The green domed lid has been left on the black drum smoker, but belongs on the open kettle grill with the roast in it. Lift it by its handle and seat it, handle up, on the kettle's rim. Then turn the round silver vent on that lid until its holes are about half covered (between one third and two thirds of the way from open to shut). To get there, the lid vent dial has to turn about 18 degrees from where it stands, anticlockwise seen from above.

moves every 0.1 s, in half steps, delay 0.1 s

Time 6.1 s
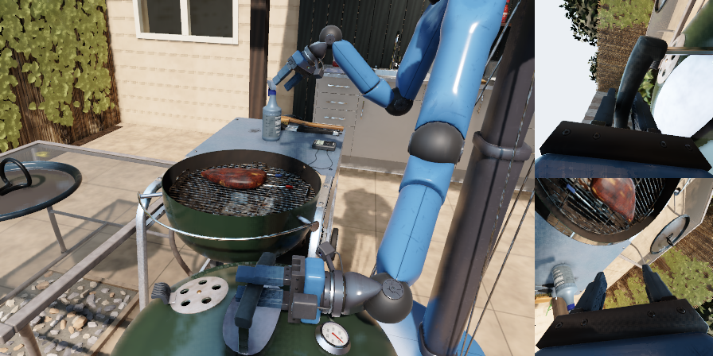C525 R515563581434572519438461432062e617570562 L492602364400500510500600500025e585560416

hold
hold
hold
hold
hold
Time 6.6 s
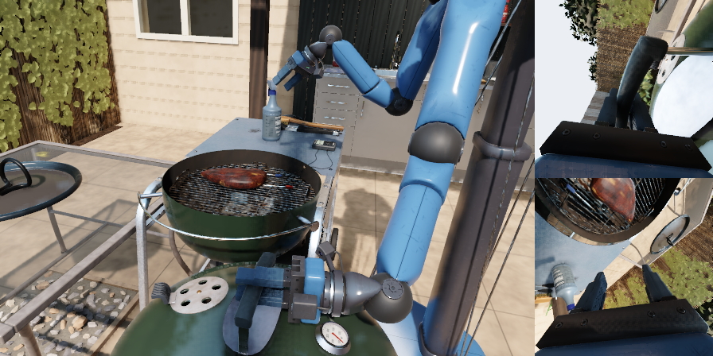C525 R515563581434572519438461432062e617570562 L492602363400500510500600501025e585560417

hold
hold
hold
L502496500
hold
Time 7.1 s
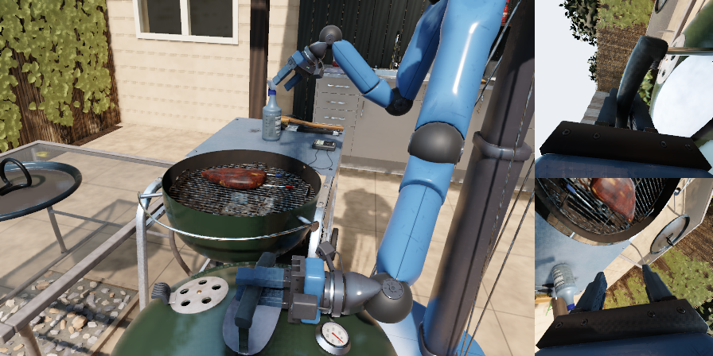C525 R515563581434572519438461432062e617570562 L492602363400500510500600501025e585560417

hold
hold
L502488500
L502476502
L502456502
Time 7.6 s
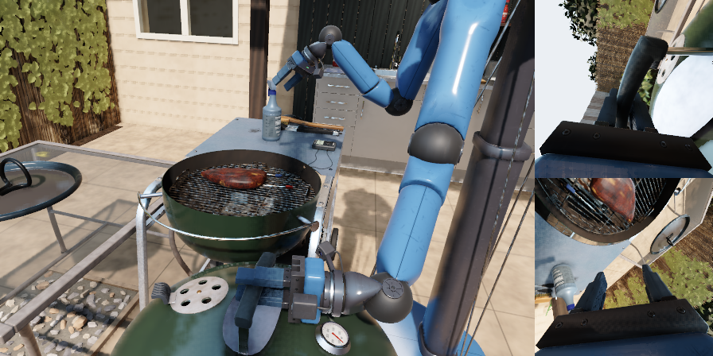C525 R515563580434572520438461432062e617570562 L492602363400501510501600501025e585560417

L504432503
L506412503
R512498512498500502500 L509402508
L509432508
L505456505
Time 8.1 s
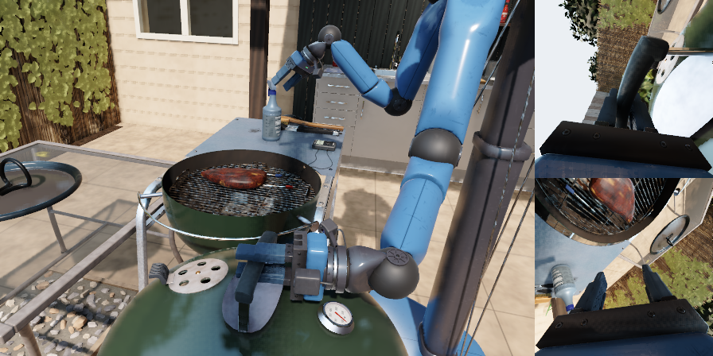C525 R514563580434572519438461432062e617570562 L492589364400501510501600501024e590565424

L504476503
hold
L504478503
hold
hold
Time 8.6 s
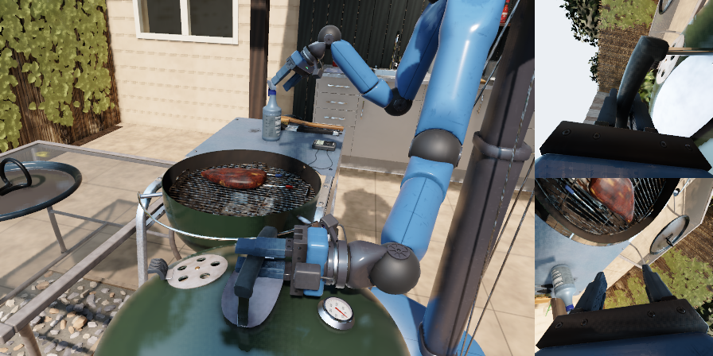C525 R514563580434572519438461432062e617570562 L492588364401501510501600500025e590565425

L507470505
L507460505
L506444503
L505430505
L505400509
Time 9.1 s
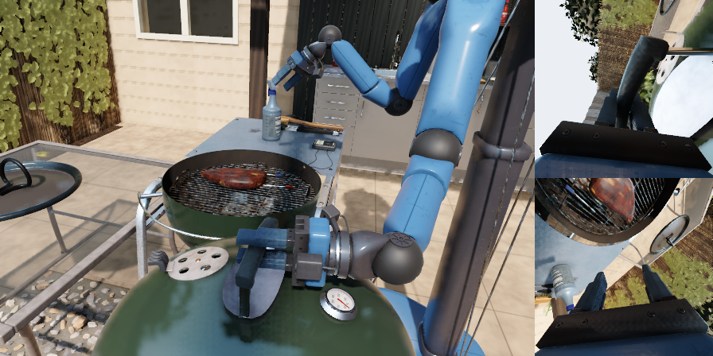C525 R514563580434572519438461432062e617570562 L492583364400501510501600501025e591566426

L504386521497504504500
L502390549497510504500
L500420579497514504500
L498446603502516502500
L496464615502516502500
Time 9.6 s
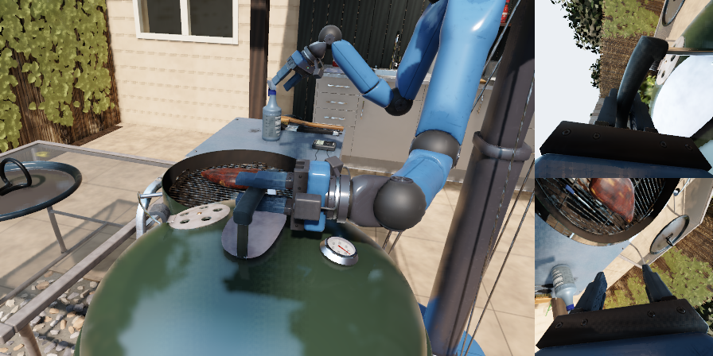C525 R515563580434572519438461432062e617570562 L491564375401501517501600499025e593568432

L495462621502518502500
L497464619499520504500
L500472618497520504500
L500480616498518502500
L500478614500518502500
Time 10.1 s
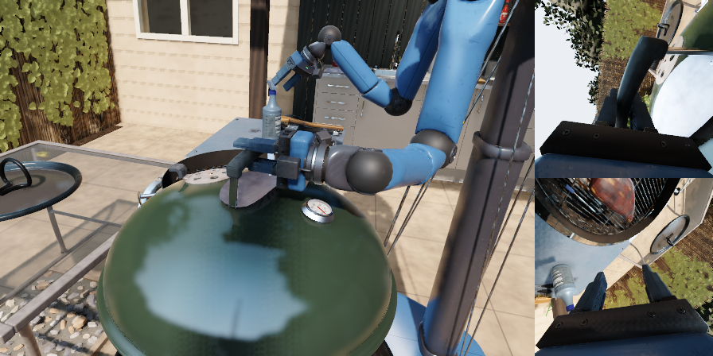C525 R514563580434572519438461432062e617570562 L488561407406500533500600500025e598571445

R507498505 L500478616500520502500
L500478616500520502500
L500478618500518502500
L500478616500518502500
L502478614500520502500
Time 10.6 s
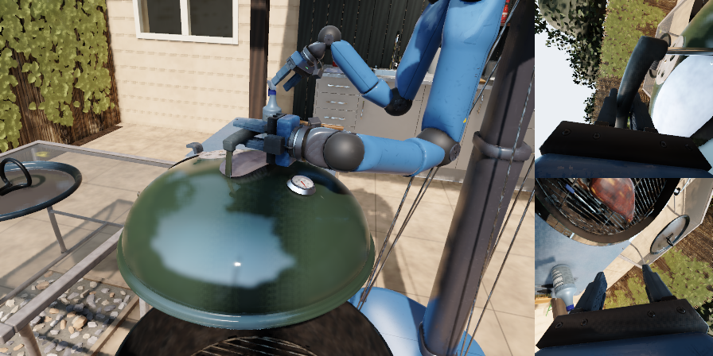C525 R514564581434572519438461432062e617570562 L486561439412500548500600500025e605572453

L502478614500520502500
R508496501 L500480614500518502500
L501480612500518502500
L503478612500518502500
L503478612500520500500
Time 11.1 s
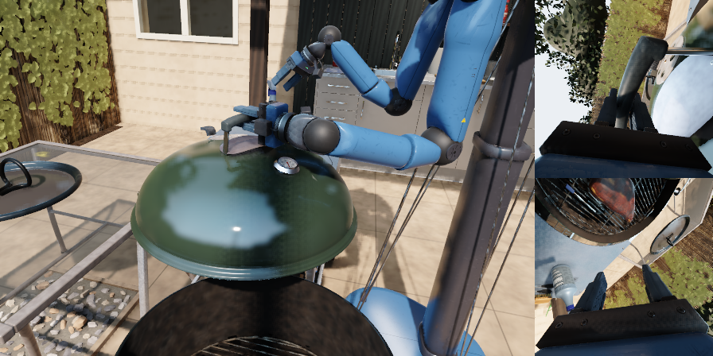C525 R514564581434572519438461432062e617570562 L484561470422500562500600500025e607572455

L501478612500520500500
L501478612500518502500
L501478610500518502500
L501478610500518502500
L501478610500518502500
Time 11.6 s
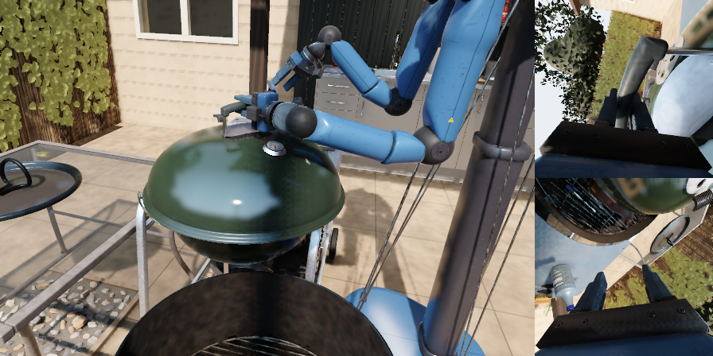C525 R514564581434572519438461432062e617570562 L483561501434500575501600500025e603572455

L501478610500518502500
L501476610500518502500
L499476608500518502500
L500478604500516502500
L499482595500510502500
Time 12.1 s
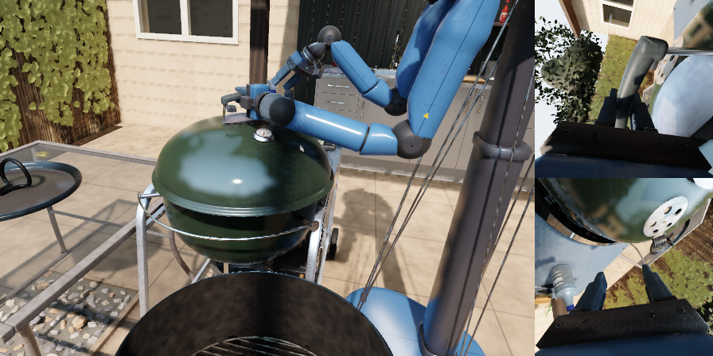C525 R514564581434572519438461432062e617570562 L481561532447500585501600500025e591570460

L500490583500506502500
L500498559
L502506537
L501504516
L504496503
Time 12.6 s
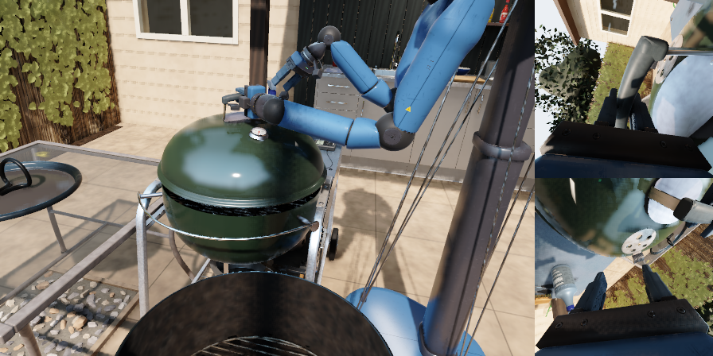C525 R514564581434572519438461432062e617570562 L480567551451500587501600500025e583568466

L503484496
R509494497
L505476497
hold
hold
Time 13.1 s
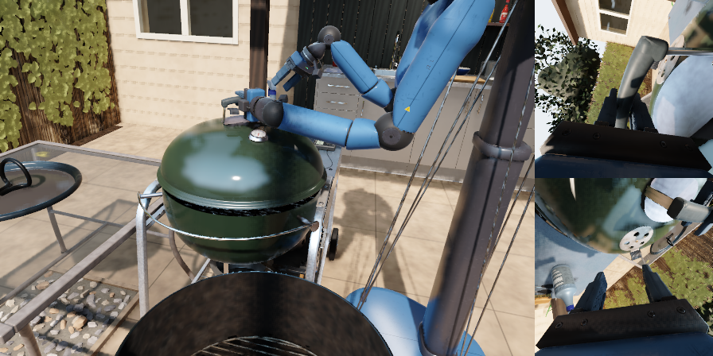C525 R514564581434572519438461432062e617570562 L480569551451501587500600499025e583568466

hold
L506480499
L504486501
L504496501
L506502501
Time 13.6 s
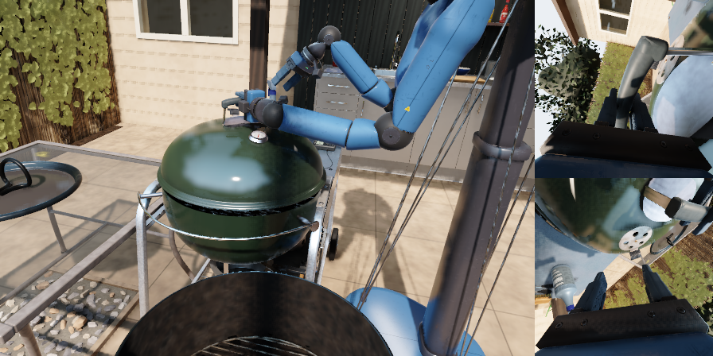C525 R514564581434572519438461432062e617570562 L480570551450501587500600499025e583568467

L506508501
L504508501
L504508499
L504506499
L506500499
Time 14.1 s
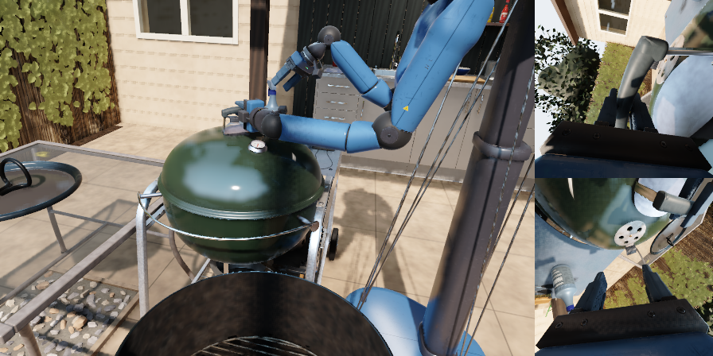C525 R514564581434572519438461432062e617570562 L480578552451500587500600500025e582567467

L506496499
hold
hold
hold
L508500499
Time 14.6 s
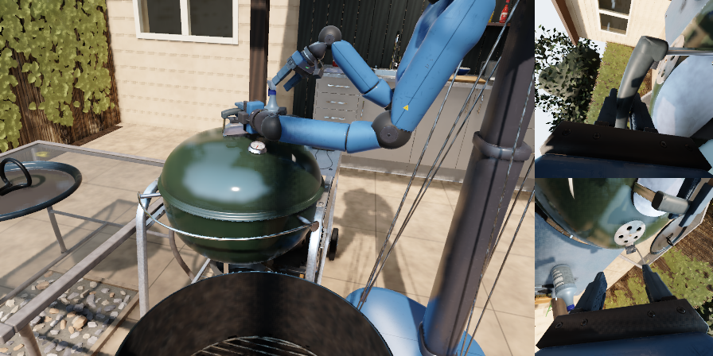C525 R515564581434572519438461432062e617570562 L480578552451500587500600500025e581567467

L508504499
L506508499
L506512499
hold
hold
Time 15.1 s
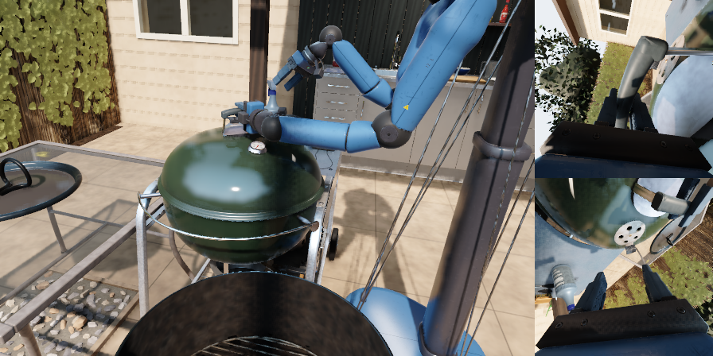C525 R515563581433572519438461432062e617570562 L480578552451499587500600500025e581567468

hold
L500490500500500500500
hold
hold
hold
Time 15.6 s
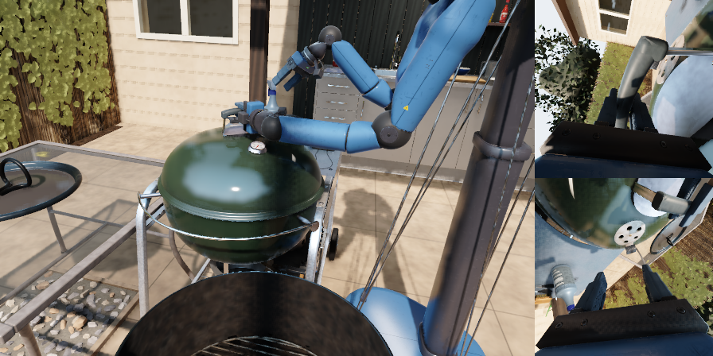C525 R515564581434572519438461432062e617570562 L480578552451500587500600500025e581567467

L504488499
hold
hold
hold
L504496499500500500530
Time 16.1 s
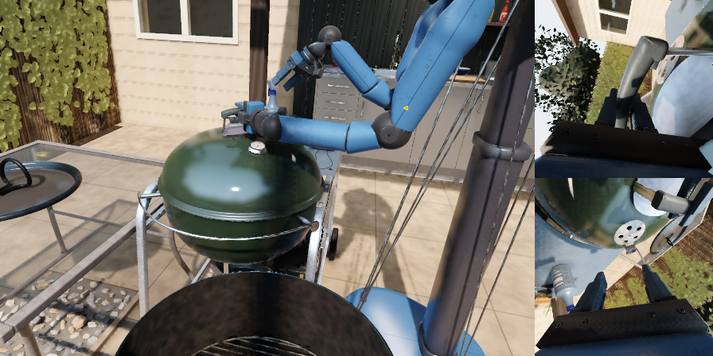C525 R514564581434572519438461432062e617570562 L480578552451500587500600500025e581567467

hold
hold
hold
L504506499
hold
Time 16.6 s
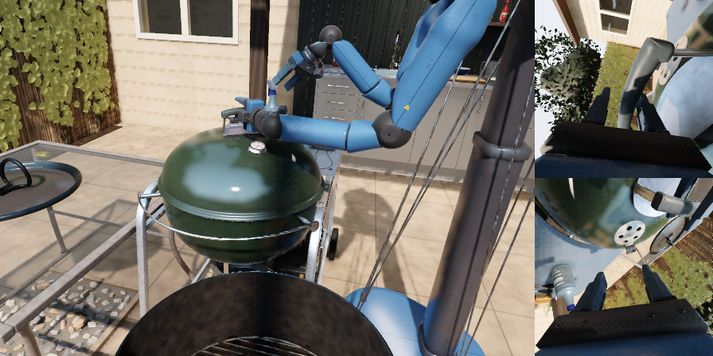C525 R515563581433572519438461432062e617570562 L480577552451499587499600500054e581567467

R498500500 L502508498
R492504501500500498500 L505516493
R485506503499500496500 L513520484
R473512505499500492500 L519512471
R460522505498500487500 L526498458
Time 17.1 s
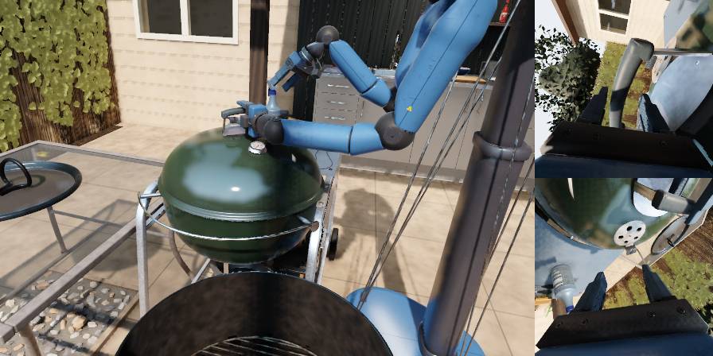C525 R513565582435574519437462432062e615569562 L482581549451500587500600500055e583568466

R446528507497500483500 L534492443
R435534511498502479500 L538488432
R427538512498502477500 L541482428
R425540511498500475500 L543476426
R429538512498500477500 L543474428
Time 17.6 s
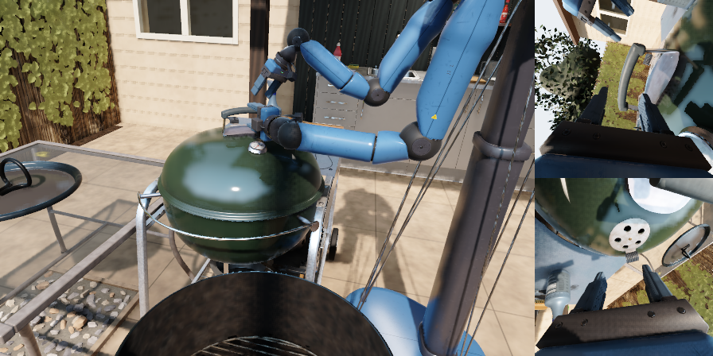C525 R495574584450585517430473434062e597563564 L492577531450500587500600500055e596571459

R433534513498500479500 L538474434
R445526511497500483500 L532476445
R458520507498500487500 L526482458
R473514503499500492500 L517488473
R486506502499500496500 L509492483
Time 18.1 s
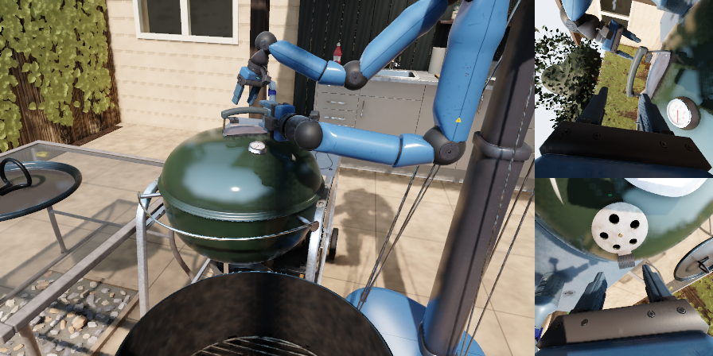C525 R480582587466593515426484434062e577550567 L501572516450500587500600500055e609572455

R494502501 L505496493
R498500502500500500500
R500498500
hold
hold
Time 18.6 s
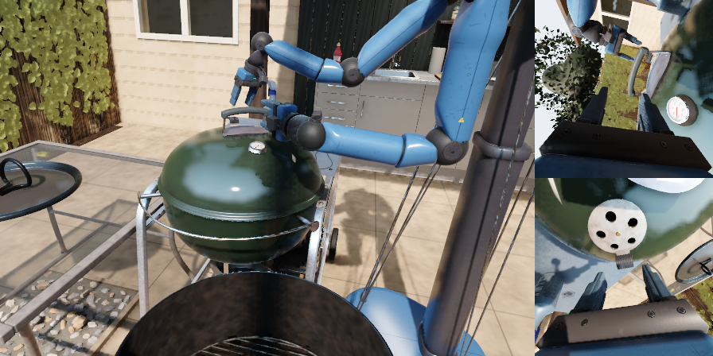C525 R479583587467593515426485434062e575548568 L502571514451500587500600500055e610572455

hold
L500500500
hold
L500500500
hold
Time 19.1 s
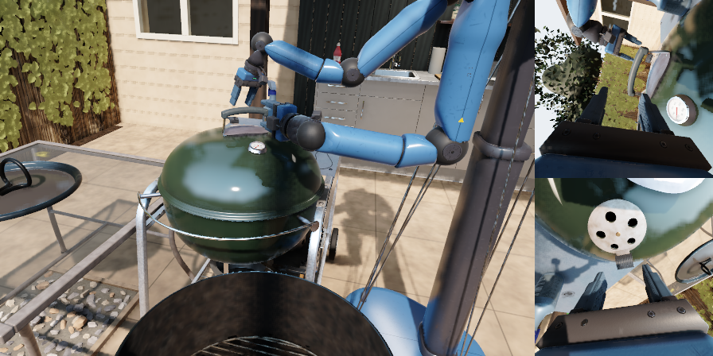C525 R479583587467593515426484434062e575548568 L501571514451500587500600500055e610572455

hold
R496508501
R491520503
R485536505
R480550509
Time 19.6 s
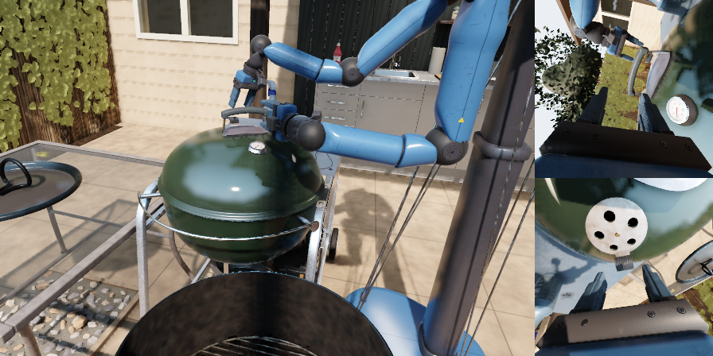C525 R477586588467593515426484434062e574547568 L501571514451500587500600500055e610572455

R478556510
R480554509
R487540506
R493524503
R496510501
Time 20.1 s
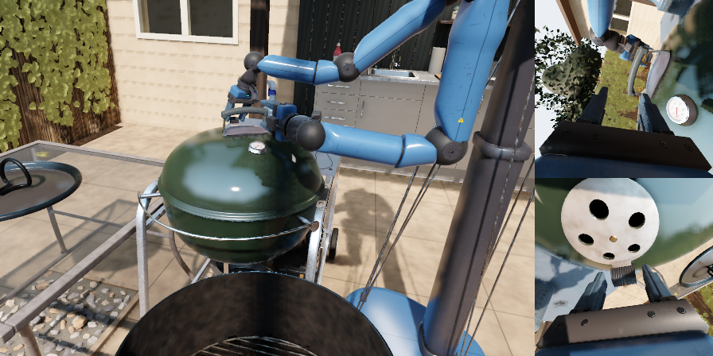C525 R472600590467593515426485434062e571544569 L501571515451500587500600500055e610572455

hold
hold
R502498500500498500473
hold
hold
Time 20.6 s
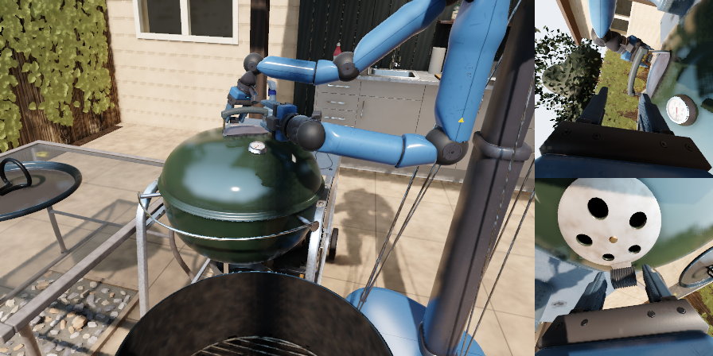C525 R472600590467593515427485434060e570543569 L501571514451500587500600500055e610572455

hold
hold
hold
R500500500500500500494
hold
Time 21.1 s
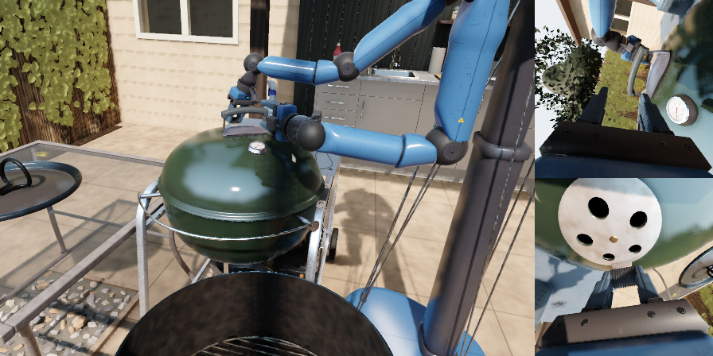C525 R472600590467593515427485434040e570543569 L501571514451500587500600500055e610572455

hold
R498500500500498502500
R496498497500494502500
R493498495501488504500
R491498492501482506500
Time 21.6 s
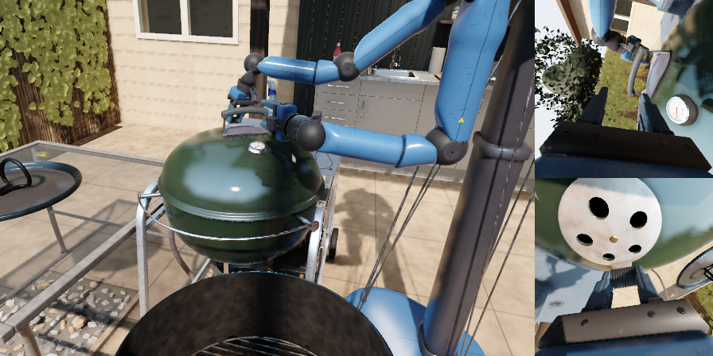C525 R471600590466593514429484431040e571544569 L501571514451500587500600500055e610572455

R492498490499478506500
R490496490499476506500
R492496488499478506500
R494498491499480506500
R495498493499486504500
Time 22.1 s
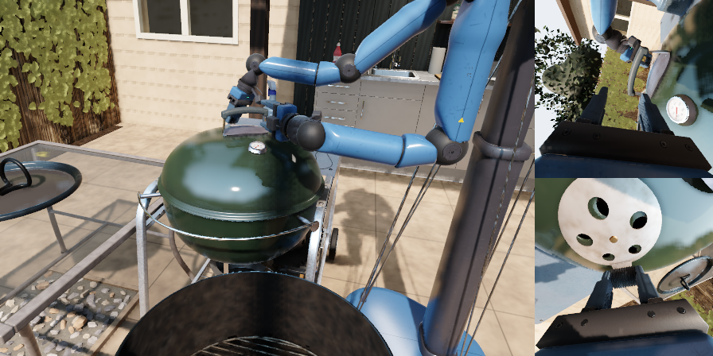C525 R469600587459591506446481418040e572545570 L501571514451500587500600500055e610572455

R497498495499492504500
R496498497500496502500
hold
hold
R498500500500500500522
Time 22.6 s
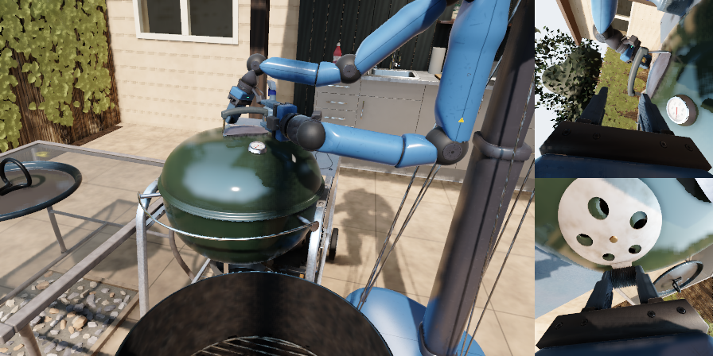C525 R469600586457590503451480415040e573545570 L501571515451500587500600500055e610572455

hold
hold
hold
hold
hold
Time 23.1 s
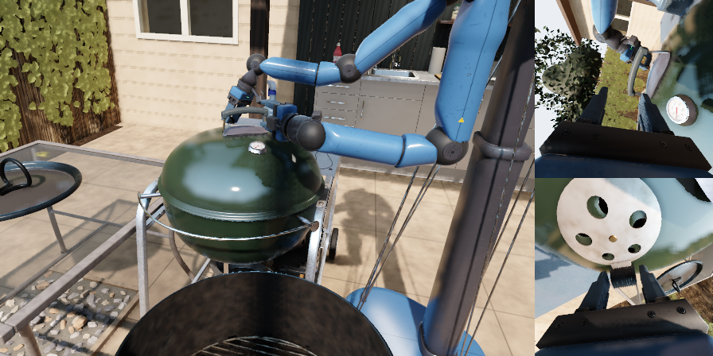C525 R468599586457590503451480415059e572545570 L501571514451500587500600500055e610572455

R502498498
R506492499
R510482500
R516468499
R525454498
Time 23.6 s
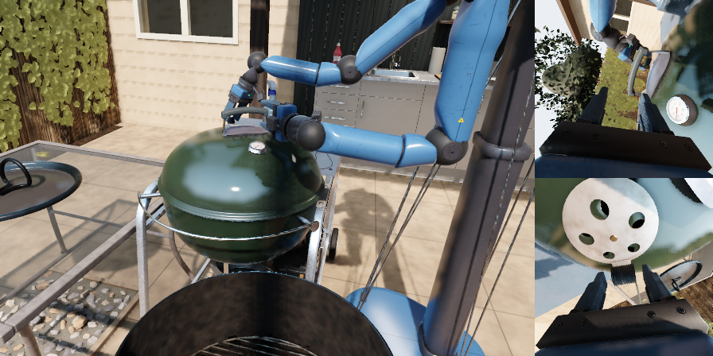C525 R470597586457590503451480415062e573546570 L501571514451500587500600500055e610572455

R541444497
R556438494
R566440491
R571446490
R563456491
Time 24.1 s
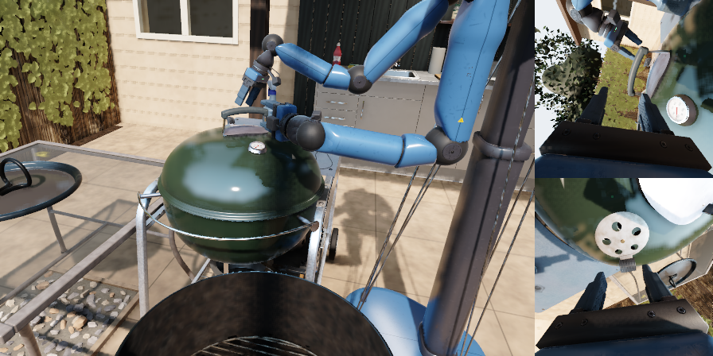C525 R484581584457590504451480415062e582554569 L501571514451500587500600500055e610572455

R548466492
R531478495
R519488497
R508494499
hold
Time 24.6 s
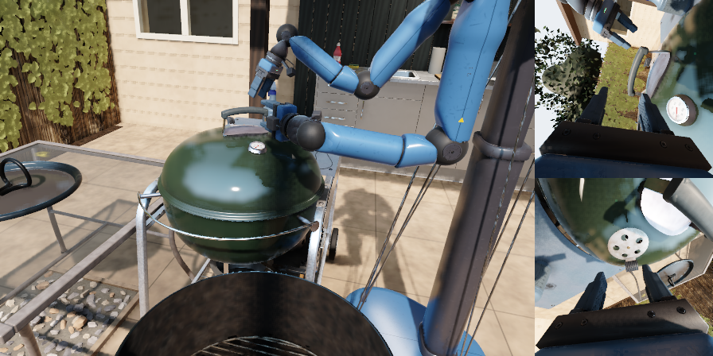C525 R494574583457590504451480415062e589558568 L501571514451500587500600500055e610572455

hold
hold
hold
hold
hold
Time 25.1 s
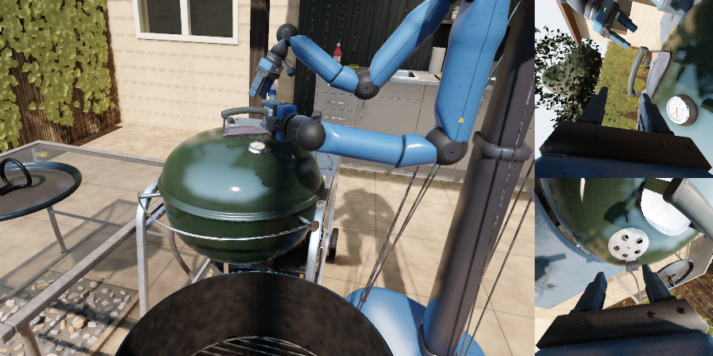C525 R494574583457590503451480415062e589558568 L501571514451500587500600500055e610572455

hold
hold
hold
hold
hold
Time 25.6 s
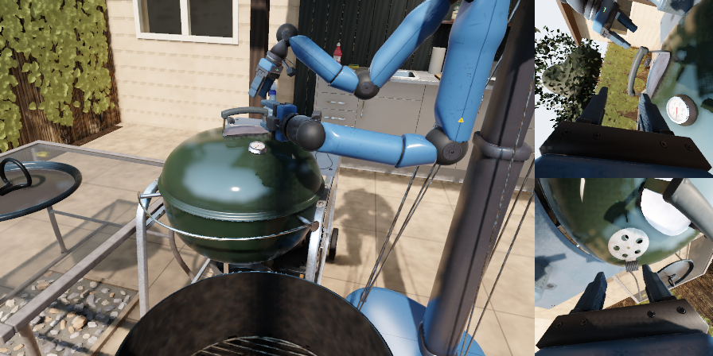C525 R494574583457590503451480415062e589558568 L501571514451500587500600500055e610572455

hold
hold
hold
hold
hold
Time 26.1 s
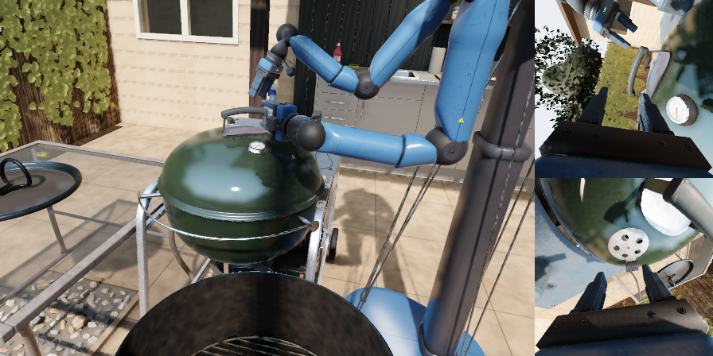C525 R494574583457590503451480415062e589558568 L501571514451500587500600500055e610572455

done
